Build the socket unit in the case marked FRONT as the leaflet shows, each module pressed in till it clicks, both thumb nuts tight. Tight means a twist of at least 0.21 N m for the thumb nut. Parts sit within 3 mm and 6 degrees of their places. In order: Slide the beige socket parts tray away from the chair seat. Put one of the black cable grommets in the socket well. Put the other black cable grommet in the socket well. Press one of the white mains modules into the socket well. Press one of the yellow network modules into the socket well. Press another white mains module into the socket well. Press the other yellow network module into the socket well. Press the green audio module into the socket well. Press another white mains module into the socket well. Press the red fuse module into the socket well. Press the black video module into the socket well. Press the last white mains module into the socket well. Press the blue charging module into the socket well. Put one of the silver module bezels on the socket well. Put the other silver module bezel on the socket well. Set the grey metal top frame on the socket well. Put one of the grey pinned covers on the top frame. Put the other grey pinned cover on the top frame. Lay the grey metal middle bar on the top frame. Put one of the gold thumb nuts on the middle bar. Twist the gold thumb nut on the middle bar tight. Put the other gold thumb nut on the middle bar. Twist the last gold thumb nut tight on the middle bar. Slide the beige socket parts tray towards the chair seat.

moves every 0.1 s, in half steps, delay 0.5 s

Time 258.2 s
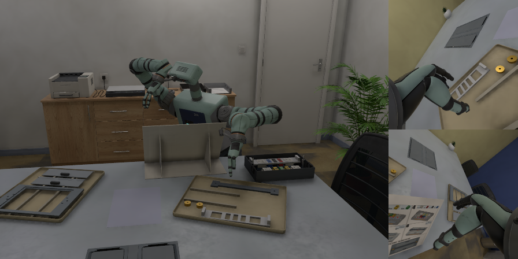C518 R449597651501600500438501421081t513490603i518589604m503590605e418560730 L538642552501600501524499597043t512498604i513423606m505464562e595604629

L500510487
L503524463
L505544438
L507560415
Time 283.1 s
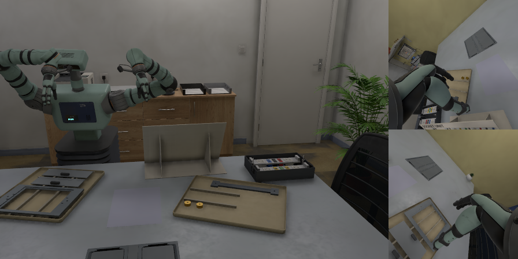C518 R341579599500600500503500400081t513490603i518589604m503590605e269541646 L439579612500600500447500585044t513499604i513423605m505463562e465576683

hold
hold
L483498486
L456498464
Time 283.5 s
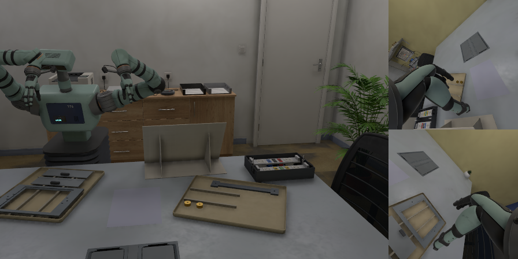C518 R326579595500600500502500400081t513490603i518589604m503590605e254541642 L425579607500600500448500585044t513499604i513423605m505463562e451576677

L431496443
L417496434
L415496431e450484414
L420496434
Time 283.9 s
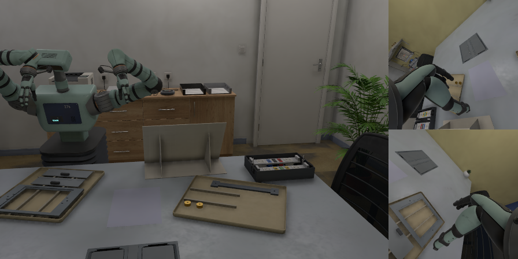C518 R323579594500600500502500400081t513490603i518589604m503590605e251541642 L422580606500600500448500585044t513499604i513423605m505463562e448576676

L433496447
L448498460
L469496479
hold
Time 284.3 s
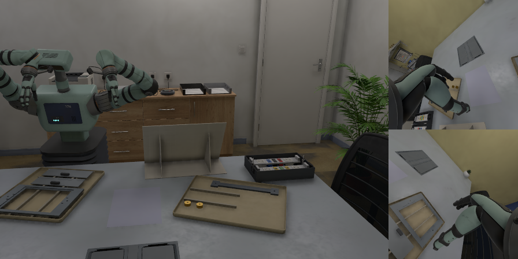C518 R324579594500600500502500400081t513490603i518589604m503590605e251541641 L410580594500600500448500585044t513499604i513423605m505463562e442575659

hold
hold
hold
hold
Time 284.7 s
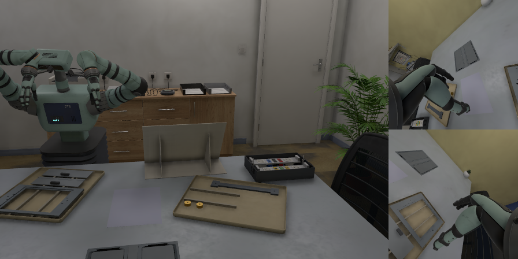C518 R324579595500600500502500400081t513490603i518589604m503590605e252541642 L395580582500600501448500585044t513499604i513423605m505463562e431572645

L494498500502504499500
L490496495503510497500
L485494489506520495500
L480494483509532492500
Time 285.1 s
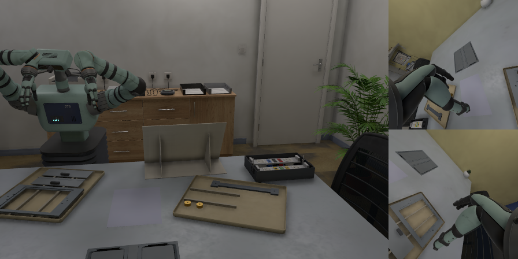C518 R324579595500600500502500400081t513490603i518589604m503590605e251541642 L394579581500600500448500585044t513499604i513423605m505463562e430572645

L476498475511544491500
L474504470513552491500
L470512465515560490500
L471522459515570490500
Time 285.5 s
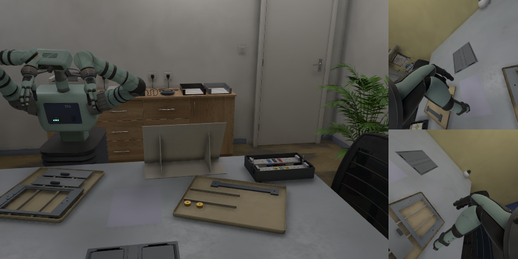C518 R324579595500600500502500400081t513490603i518589604m503590605e251541642 L393580580501600501451500587044t513499604i513423605m505463562e430572644

L474534457516576491500
L475550455516580494500e446568452
L477568454514582498500
L478588456513584502500
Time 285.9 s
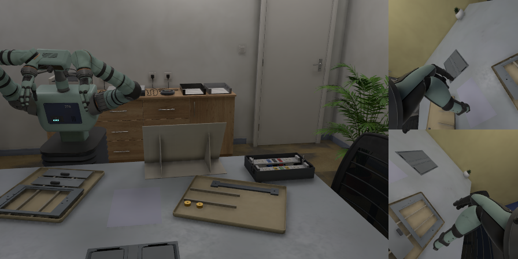C518 R324579595500600500502500400081t513490603i518589604m503590605e251541642 L389580574509599509480493598044t513499604i513423605m505463562e424576637

L476604460510584505500e441576468
L473616468508580509500e441578474
L468626478506576513500e443574483
L466626487503572519500e447566490
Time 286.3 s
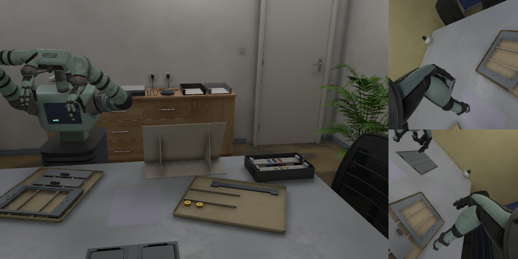C518 R324579595500600500502500400081t513490603i518589604m503590605e251540642 L383588565521597513534480592044t513499604i513423605m505463562e414587626

L462622498501564520500e452558496
L460612508500554518500e457552499
L462594514498544520500e464542501
L469576516499534517500e471532503
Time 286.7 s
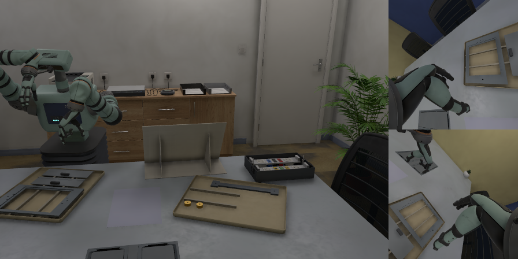C518 R324579595500600500502500400081t513490603i518589604m503590605e251541642 L378611555523597508582477552044t513499604i513423605m505463562e403604620

L476552515499524511500
L485528513498514507500
hold
hold
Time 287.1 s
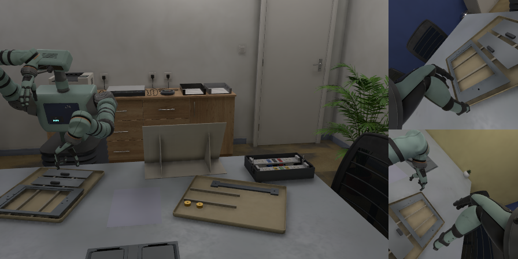C518 R324579595500600500502500400081t513490603i518589604m503590605e251541642 L370639553510599502599490506044t513499604i513423605m505463562e393617619

L498494504500500500500
hold
R497502500500502500500t500502501i500498501m500497500 Lt500497500i500503500
R492520494500514500500t500508501i500492501m500492500 L501502504t500498500
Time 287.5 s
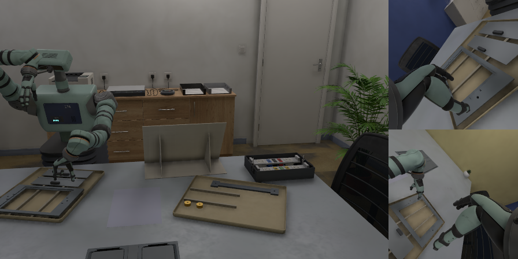C518 R324579594500600500502500400081t513490603i518589604m503590605e251541642 L364652555500600500599500486044t513499604i513423605m505463562e389624620

R484542485500530500500t500511501i500489501m500488500 L501510504t500492501i500508501m500500499
R478564477500544500500t500512500i500488500m500488500 L500516506t500496500i500503500m500500501
R473580471500554500500t500504500i500498500m500499500 L500520506t500494500i500506500m500500499
R473584468500558500500t500516501i500491501m500495500 L500518506t500501500i500499500m500500501
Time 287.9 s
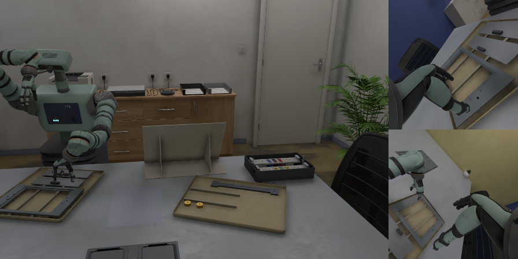C518 R324579595500600500502500400081t513490603i518589604m503590605e251541642 L364652555500600500599500486044t513499604i513423605m505463562e388624620

R473584468498558501500t500503500i500498500m500498500 L501512504t500501500i500498500
R471584469498558501500t500503500m500495500 L498504504
R471584469498556501500i500500499m500497500
R470584468500556500500t501519497i500489499m500493499
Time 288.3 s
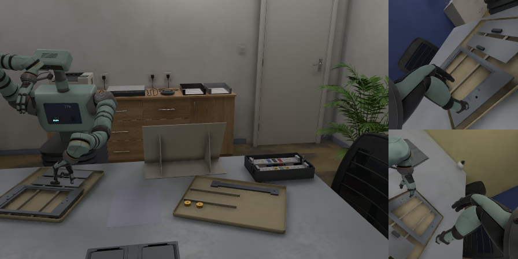C518 R321588591500600500481500402066t513500605i518578605m503579605e254542639 L364655555500600500599500486036t513494605i513429606m505463562e388625620

R470586468500558500500t500499500i500499500m500498500
R471586469498558501500
R471584469498556501500
R471584469499556498500
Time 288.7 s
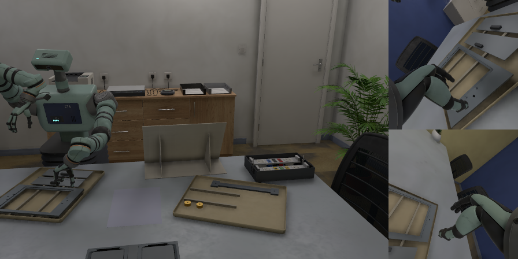C518 R314608583500600500441500420054t513507605i518573606m503575605e261548633 L364658555500600500599500486036t513494605i513428606m505463562e388626620

R471584469499558498500m500501500
R471580469498558501500
R474574472498554501500
R482566482497536500500
